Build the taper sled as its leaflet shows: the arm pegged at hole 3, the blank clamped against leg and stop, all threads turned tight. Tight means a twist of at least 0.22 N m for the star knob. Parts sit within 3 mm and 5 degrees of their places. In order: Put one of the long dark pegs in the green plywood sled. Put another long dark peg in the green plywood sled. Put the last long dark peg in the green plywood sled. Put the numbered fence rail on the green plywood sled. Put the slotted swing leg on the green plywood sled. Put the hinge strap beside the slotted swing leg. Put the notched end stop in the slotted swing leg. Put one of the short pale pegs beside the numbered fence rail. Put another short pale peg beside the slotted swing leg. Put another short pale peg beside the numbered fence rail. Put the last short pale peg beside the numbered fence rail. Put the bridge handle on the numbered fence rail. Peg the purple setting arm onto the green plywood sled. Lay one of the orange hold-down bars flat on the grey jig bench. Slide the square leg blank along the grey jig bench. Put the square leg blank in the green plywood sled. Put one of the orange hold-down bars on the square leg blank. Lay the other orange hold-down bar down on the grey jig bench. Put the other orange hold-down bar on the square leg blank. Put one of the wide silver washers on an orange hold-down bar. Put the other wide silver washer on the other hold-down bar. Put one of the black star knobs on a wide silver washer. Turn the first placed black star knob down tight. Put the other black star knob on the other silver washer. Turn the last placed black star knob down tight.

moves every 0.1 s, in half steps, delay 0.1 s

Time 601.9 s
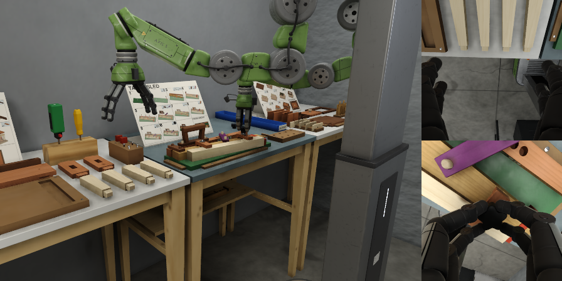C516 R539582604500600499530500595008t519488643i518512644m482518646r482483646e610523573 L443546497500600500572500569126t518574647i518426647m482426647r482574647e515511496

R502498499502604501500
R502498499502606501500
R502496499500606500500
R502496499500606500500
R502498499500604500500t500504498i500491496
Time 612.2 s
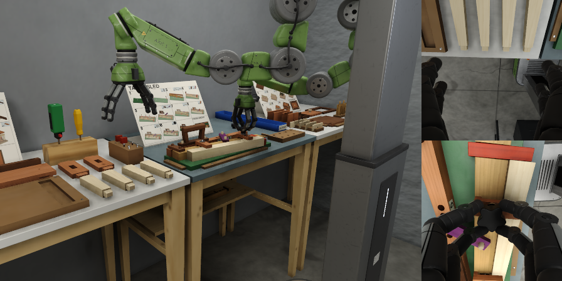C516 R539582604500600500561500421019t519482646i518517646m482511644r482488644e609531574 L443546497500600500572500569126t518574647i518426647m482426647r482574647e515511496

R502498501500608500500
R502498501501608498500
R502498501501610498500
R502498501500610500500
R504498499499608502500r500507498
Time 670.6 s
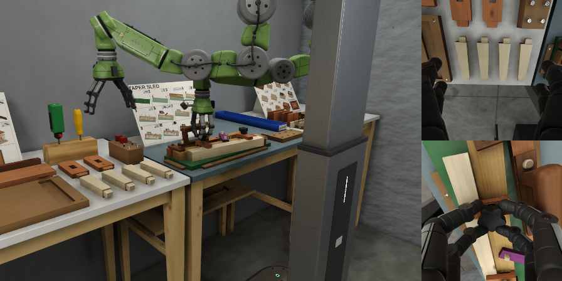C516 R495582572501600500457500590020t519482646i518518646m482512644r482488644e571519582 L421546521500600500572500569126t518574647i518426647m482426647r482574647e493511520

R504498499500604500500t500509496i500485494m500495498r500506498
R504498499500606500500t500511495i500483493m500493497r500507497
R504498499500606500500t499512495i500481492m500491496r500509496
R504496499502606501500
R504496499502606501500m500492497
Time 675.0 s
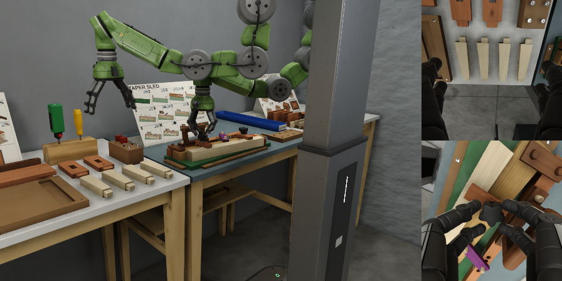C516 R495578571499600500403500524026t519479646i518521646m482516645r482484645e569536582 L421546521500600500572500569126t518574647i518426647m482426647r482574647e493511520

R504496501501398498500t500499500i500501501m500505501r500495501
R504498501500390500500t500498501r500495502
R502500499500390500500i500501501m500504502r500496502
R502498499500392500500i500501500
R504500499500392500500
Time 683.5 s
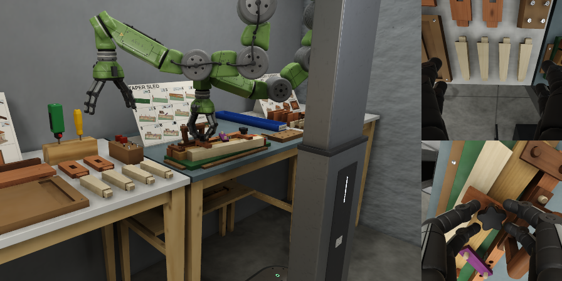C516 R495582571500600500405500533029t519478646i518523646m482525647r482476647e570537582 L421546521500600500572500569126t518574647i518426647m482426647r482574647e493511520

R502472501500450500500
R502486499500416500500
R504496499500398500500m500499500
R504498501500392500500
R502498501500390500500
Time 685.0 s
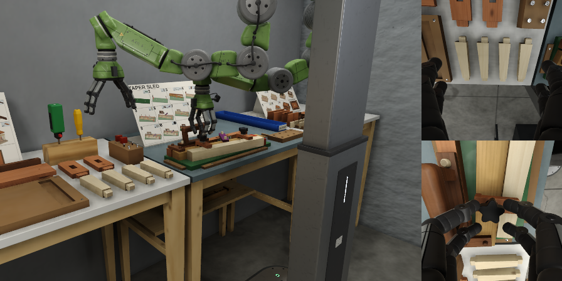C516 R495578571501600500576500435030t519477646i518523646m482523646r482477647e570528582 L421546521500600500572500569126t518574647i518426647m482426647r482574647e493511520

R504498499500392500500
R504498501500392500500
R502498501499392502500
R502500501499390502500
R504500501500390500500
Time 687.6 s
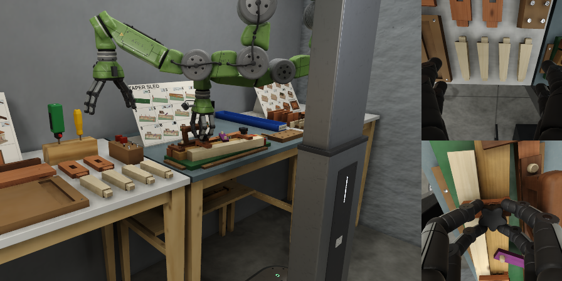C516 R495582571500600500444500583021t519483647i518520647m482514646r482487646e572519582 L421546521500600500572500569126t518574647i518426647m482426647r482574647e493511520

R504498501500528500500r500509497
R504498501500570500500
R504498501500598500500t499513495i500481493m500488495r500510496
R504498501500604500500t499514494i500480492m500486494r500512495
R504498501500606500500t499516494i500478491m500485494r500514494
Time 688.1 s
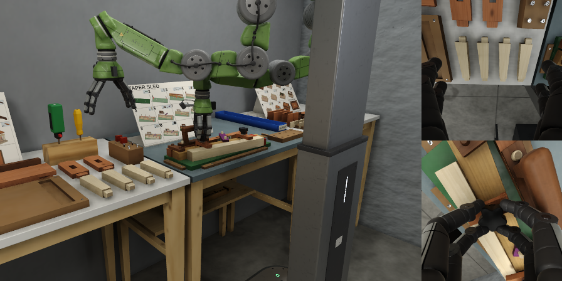C516 R495582571500600500485500599019t519484647i518518647m482513645r482489645e572521582 L421546520500600500572500569126t518574647i518426647m482426647r482574647e493511520

R504498499500606500500
R504498499500606500500
R506498500500606500500m500485493
R504498499500606500500
R505498497501606498500
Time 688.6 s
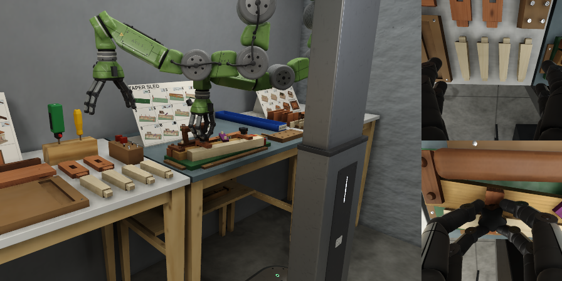C516 R495582572500600500568501573018t519484647i518518646m482513646r482490645e572525582 L421546521500600500572500569126t518574647i518426647m482426647r482574647e493511520

R505498497501604498500
R505498497500604500500
R505498497500604500500
R505498497500606500500
R505498497500606500500
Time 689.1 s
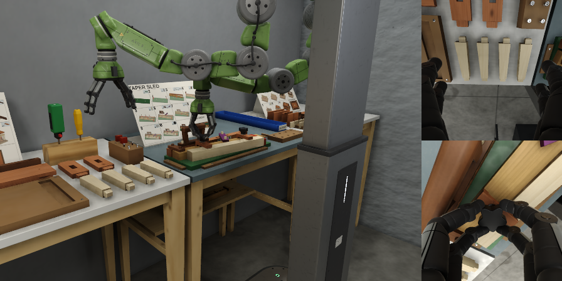C516 R495582572500600500596500472018t519484647i518518646m482512645r482489645e571529582 L421546521500600500572500569126t518574647i518426647m482426647r482574647e493511520

R505498497500604500500
R503498497498604499500
R503498497498606499500
R503498497500606500500
R503498497500604500500
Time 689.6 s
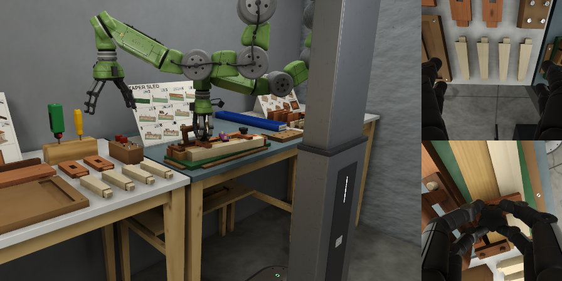C516 R495583572500600500528500404018t519484647i518518646m482512645r482489645e571532582 L421546521500600500572500569126t518574647i518426647m482426647r482574647e493511520

R503498497500604500500
R502498499500606500500
R502498499499606502500
R502498499499604502500
R502498499500606500500
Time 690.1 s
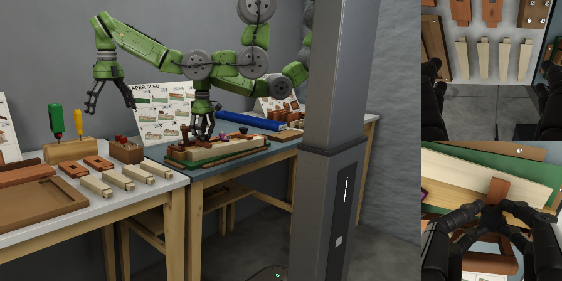C516 R495583572500600500434501425018t519484647i518518646m482512645r482489645e570535582 L421546521500600500572500569126t518574647i518426647m482426647r482574647e493511520

R502498499500606500500
R502498499499606502500
R502498499499604502500
R502498501500578500500
R502498501500534500500
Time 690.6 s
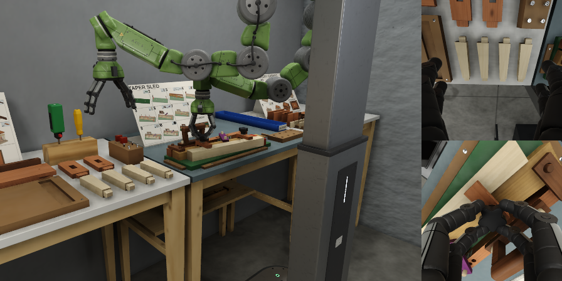C516 R495583571500600500400500506018t518484647i518518646m482512645r482489645e570537582 L421546521500600500572500569126t518574647i518426647m482426647r482574647e493511520

Rt500514494i500481493m500489496r500510496
hold
Ri500482493r500509496
Rt500507497i500491497m500495498r500505498
Rt499500500i500499500m500500499r500501500
Rt500499500i500501500m500501500r500499500
Rt500499500i500501500m500502500r500499500
Rt500498500i500502500m500502500r500498500
Rt500497500i500503500m500503500r500497500
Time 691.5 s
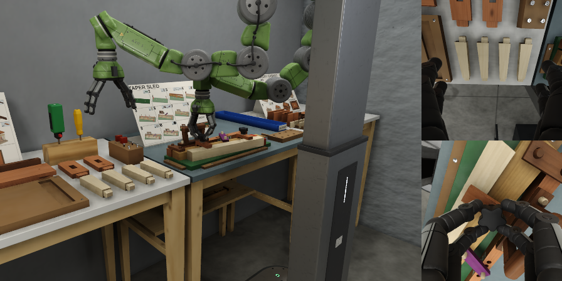C516 R495583572500600500405500530023t519481647i518520647m482514646r482488646e569537582 L421546521500600500572500569126t518574647i518426647m482426647r482574647e493511520

Rt500495499i500506499m500509500r500490500
Ri500504500m500510501r500488501
Rt500498500i500501500m500506501r500487501
Ri500499500r500495501
R504488499500492500500t500501500i500498500r500500501
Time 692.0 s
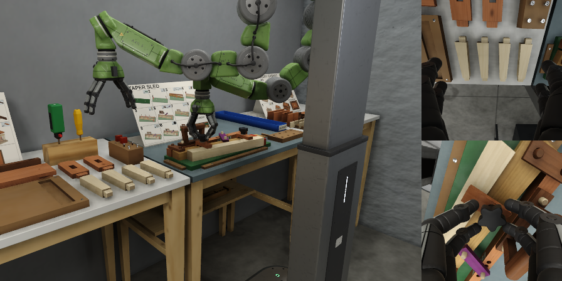C516 R495583572500600500405500530033t519476646i518525647m482523646r482477646e569537582 L421546521500600500572500569126t518574647i518426647m482426647r482574647e493511520

R504472499500478500500r500503500
R504472501500450500500
R502486501500418500500
R502498501500398500500
R502498499500392500500
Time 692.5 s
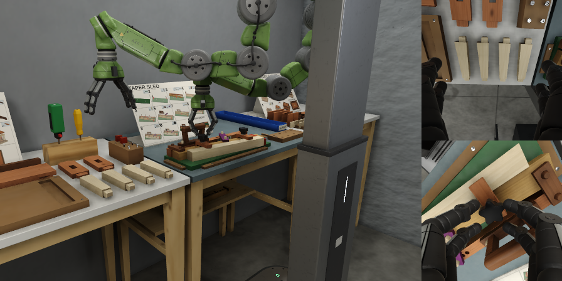C516 R495578571500600500402500482030t519477647i518523647m482523647r482477647e569535582 L421546521500600500572500569126t518574647i518426647m482426647r482574647e493511520

R504498499500392500500
R504498501500392500500
R504500501500390500500
R502500501500392500500
R502498499500390500500
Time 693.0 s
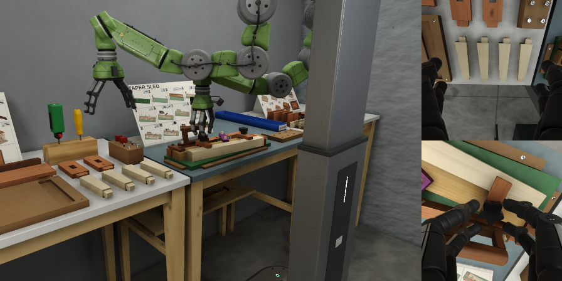C516 R495578572500600500465500406030t519477647i518523647m482523647r482477647e569533582 L421546521500600500572500569126t518574647i518426647m482426647r482574647e493511520

R504498499500390500500
R502498501499392502500
R502498501500392500500
R504498501500392500500
R504498499500392500500
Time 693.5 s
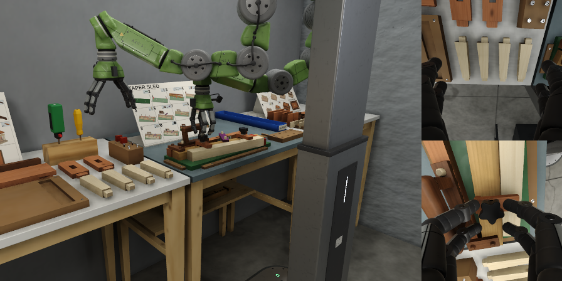C516 R495578571500600500563500423030t519477647i518523647m482523647r482477647e570529582 L421546521500600500572500569126t518574647i518426647m482426647r482574647e493511520

R504500499500392500500
R502498501499392502500
R502498501499392502500
R504498501500390500500
R504498499500392500500
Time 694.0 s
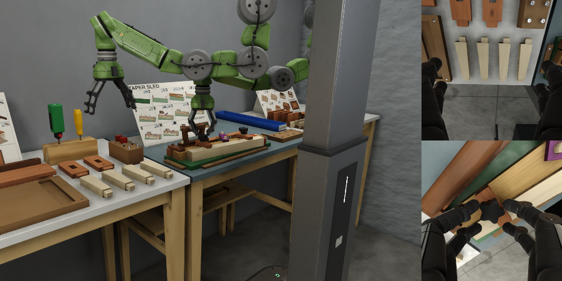C516 R495578572500600500599500515030t519477647i518523647m482523647r482477647e571526582 L421546521500600500572500569126t518574647i518426647m482426647r482574647e493511520

R502500499500392500500
R502500501500392500500
R502498501499392502500
R504498501499392502500
R504498501500392500500
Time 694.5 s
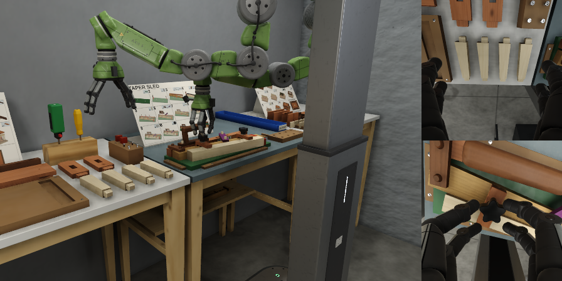C516 R495578571500600500547500588030t519477647i518523647m482523647r482477647e571523582 L421546521500600500572500569126t518574647i518426647m482426647r482574647e493511520

R502498499500390500500
R502498499500390500500
R504510501500410500500
R504526501500440500500
R504526501500468500500
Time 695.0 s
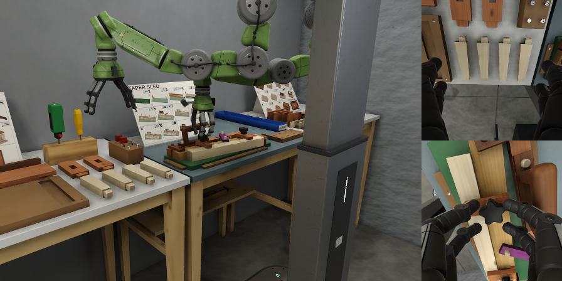C516 R495579571500600500453500588030t519477647i518523647m482523647r482477647e572519582 L421546521500600500572500569126t518574647i518426647m482426647r482574647e493511520

R502512499
hold
hold
Ri500499500
Rt500505500i500495500m500495500r500505500
hold
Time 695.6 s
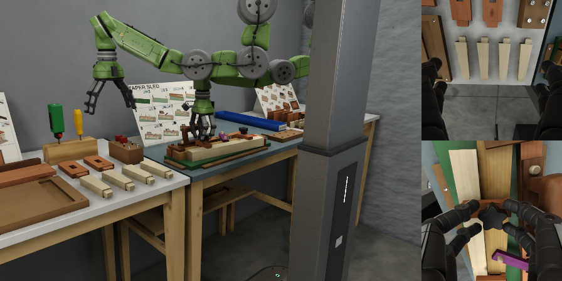C516 R495583571500600500441500580029t519477647i518522647m482523647r482477647e572520582 L421546521500600500572500569126t518574647i518426647m482426647r482574647e493511520

Rt500505500i500495500m500495500r500505500
Rt500505500i500495500m500500499r500505500
Rt500505500i500495500m500501500r500501500
Rt500505500i500495500
Rt500505500i500494500
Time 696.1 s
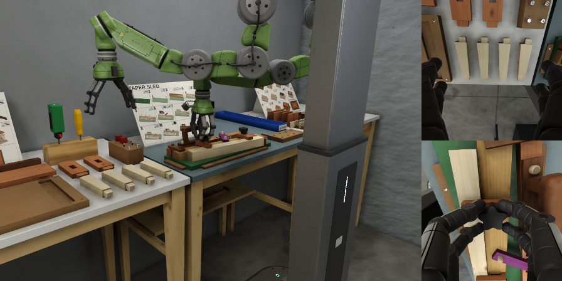C516 R495583571500600500441500581015t519485647i518516647m482522647r482481647e572520582 L421546521500600500572500569126t518574647i518426647m482426647r482574647e493511520

Rt500505500i500494499r500500499
Rt500502500i500499499
Rt500510495i500484492m500483494r500517493
Rt500518490i500472485m500471487r500530487
Rt499518490i500472485
R504498501500528500500r500526488
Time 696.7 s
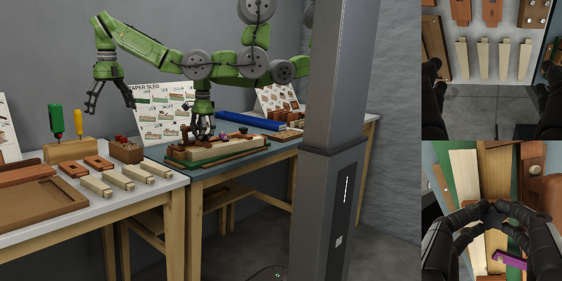C516 R495583571500600500441500581006t519491646i518512646m482519646r482484646e572520582 L421546521500600500572500569126t518574647i518426647m482426647r482574647e493511520

R502498501500570500500
R502498501500598500500
R504498501499606502500t499519490i500470483m500471486r500529486
R504498501499606502500t499521488i500466480m500467484r500532483
R504498501500606500500t499524486i500464477m500464481r500535480
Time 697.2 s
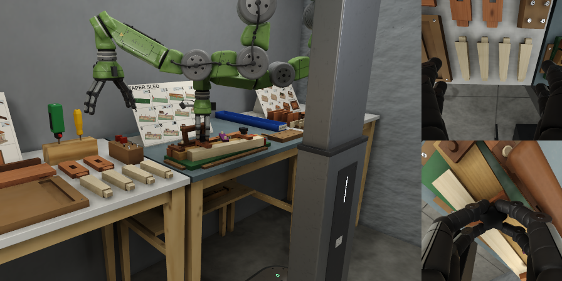C516 R495583571500600500502500600005t519491646i518512646m482519646r482484646e572523582 L421546520500600500572500569126t518574647i518426647m482426647r482574647e493511520

R504498501500606500500
R504496499502606501500m500465481
R504496499500606500500
R504498499500606500500
R506496500500606500500
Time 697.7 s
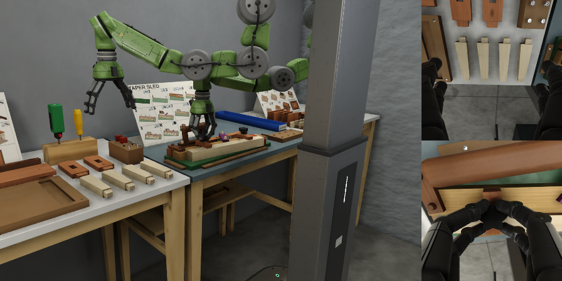C516 R495583572500600500586500552004t519491646i518511646m482518646r482484646e572527582 L421546521500600500572500569126t518574647i518426647m482426647r482574647e493511520

R506496500500606500500
R504498499500606500500
R504498499501606498500
R504496499501606498500
R505496497500606500500
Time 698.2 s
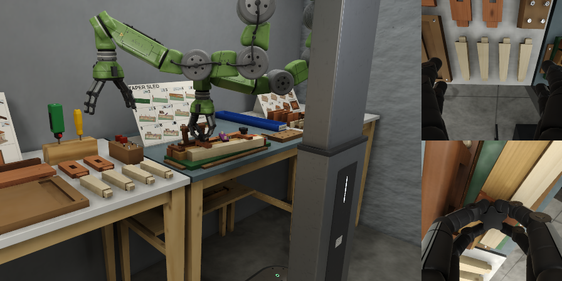C516 R495583572500600500589500455004t519491646i518511646m482518646r482484646e571530582 L421546521500600500572500569126t518574647i518426647m482426647r482574647e493511520

R505498497500606500500
R505496497500606500500
R505496497500606500500
R505498497500606500500
R503496497500606500500
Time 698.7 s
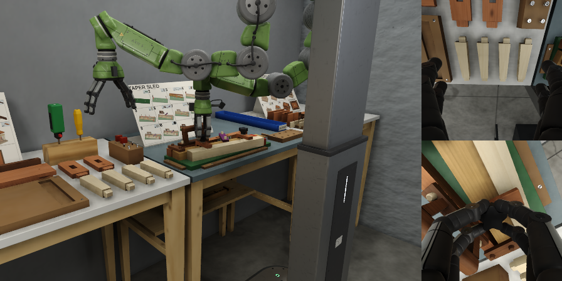C516 R495583572500600500510500400004t519491646i518511646m482518646r482484646e571533582 L421546521500600500572500569126t518574647i518426647m482426647r482574647e493511520

R503496497500606500500
R503496497498606499500
R503498497498606499500
R502496499500596500500
R502496499500582500500
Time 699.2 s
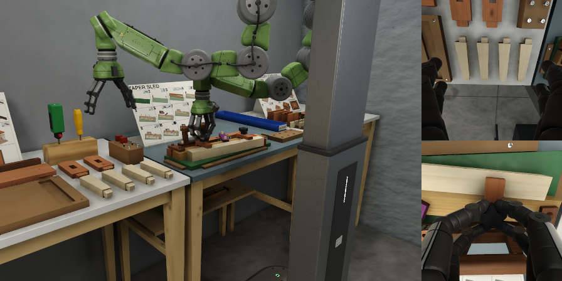C516 R495583572501600500427500431004t519491646i518511646m482518646r482484645e570536582 L421546521500600500572500569126t518574647i518426647m482426647r482574647e493511520

R503496497499566502500t499525485i501466478r501533481
R501496496499552502500i501467479r501531483
R501496498500534500500
R501496498
hold
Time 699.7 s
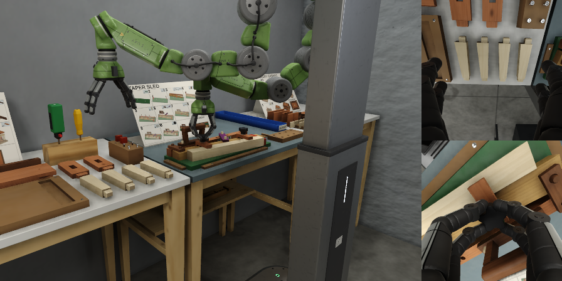C516 R495583572500600500401500488004t519489646i518509646m482519646r482486645e570537582 L421546521500600500572500569126t518574647i518426647m482426647r482574647e493511520

hold
R502498501500500500500
hold
hold
hold
R502498501500500500500
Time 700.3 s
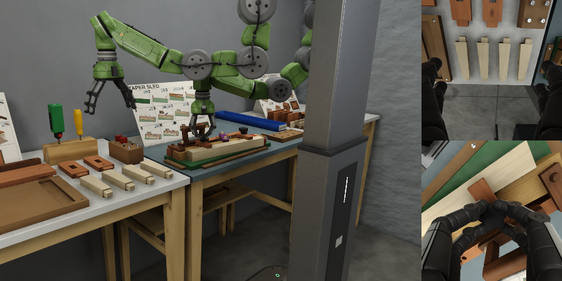C516 R495583572501600500401501490004t519489646i518509646m482519646r482486645e570537582 L421546520500600500572500569126t518574647i518426647m482426647r482574647e493511520

hold
hold
hold
R502498499499498502500t499524486i500470482m500468484r500528485
R501496498499496502500t500512495i500486494m500485495r500514495
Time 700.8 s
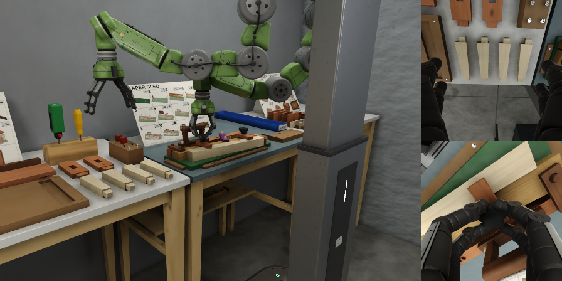C516 R495583572501600500401501488004t519489646i518509646m482518646r482486645e570537582 L421546521500600500572500569126t518574647i518426647m482426647r482574647e493511520

R501496498499494502500t500499500i500499500m500500501r500500501
R501498498500494500500t500499500i500501500m500501500r500499500
R501498498500494500500t500499499i500501499m500501499r500499499
R502498499500494500500t500499499i500502499m500501499r500500499
Rt500497500i500504500m500502500r500499499
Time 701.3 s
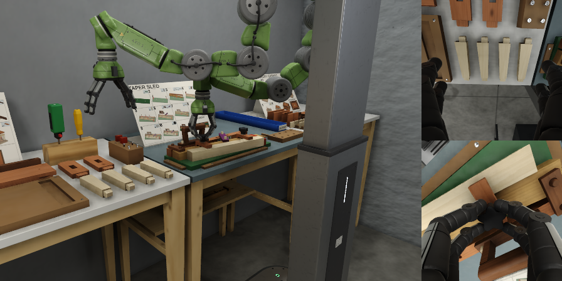C516 R495583571500600500402500482009t519486646i518511646m482522646r482482646e570537582 L421546521500600500572500569126t518574647i518426647m482426647r482574647e493511520

R502496501500496500500t500488500i500515500m500509500r500491500
R502480501t500484501i500524500m500517500r500483500
R502464501t500481500i500531499m500519500r500479500
R504454499t500486500i500520500r500486500
R505450505i500507500m500505500r500495500
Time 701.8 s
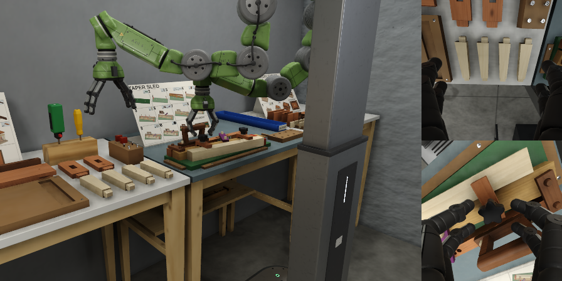C516 R495578572500600500402500479054t519467647i518537646m482539647r482464646e569535582 L421546521500600500572500569126t518574647i518426647m482426647r482574647e493511520

R505452533500504500500i500498501m500499500
R509458563498506499500m500497500
R511460584498506499500m500497500
R514458596500508500500
R514458598502508499500
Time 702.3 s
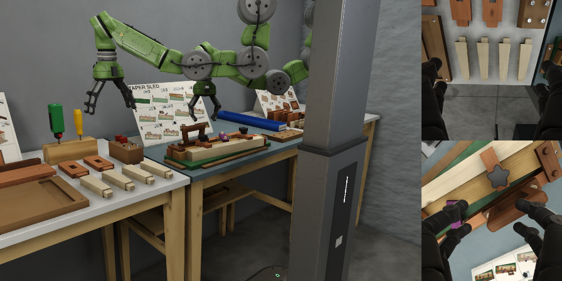C516 R496567584500600499401500483061t519462646i518539647m482539646r482462646e569530586 L421546520500600500572500569126t518574647i518426647m482426647r482574647e493511520

R514458598502508499500
R513460595500508500500
R512466589500508500500
R509484563
R507504535502502499500
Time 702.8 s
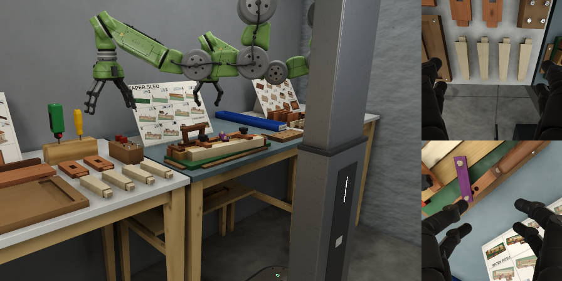C516 R499555612500600499400499491060t519462646i518538647m482539646r482462646e570521596 L421546521500600500572500569126t518574647i518426647m482426647r482574647e493511520

R506508516
hold
hold
hold
hold
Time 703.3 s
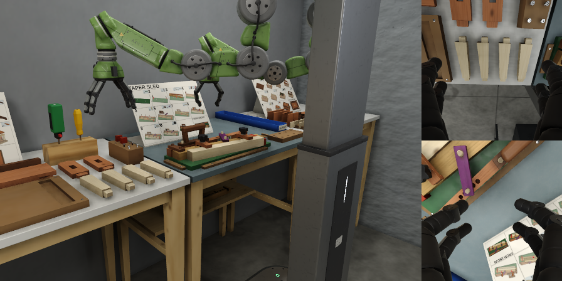C516 R500557615500600500400500491060t519462646i518538647m482539646r482462646e570522597 L421546520500600500572500569126t518574647i518426647m482426647r482574647e493511520

hold
hold
hold
hold
hold
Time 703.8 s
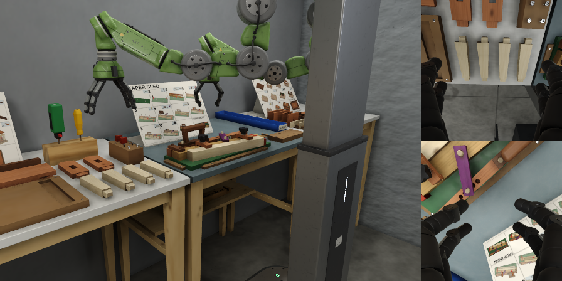C516 R500557615500600500400500491060t519462646i518538647m482539646r482462646e570522597 L421546521500600500572500569126t518574647i518426647m482426647r482574647e493511520

hold
hold
hold
hold
hold
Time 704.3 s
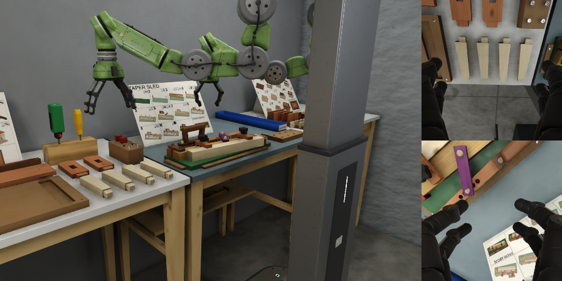C516 R500557615500600500400500491060t519462646i518538647m482539646r482462646e570522597 L421546521500600500572500569126t518574647i518426647m482426647r482574647e493511520

done
